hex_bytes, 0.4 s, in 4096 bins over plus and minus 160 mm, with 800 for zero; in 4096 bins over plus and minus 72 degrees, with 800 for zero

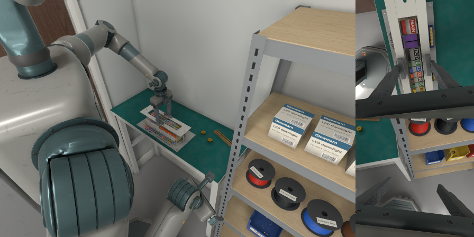R 82 750 367, 35 88 33, 51 12 -85, 128. L -119 780 912, 0 100 0, 66 0 75, 83. Base. Camera 883, -3 66 75, 100 5 0

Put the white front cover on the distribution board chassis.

8008008008008008000008087F483B80080080070F800800800
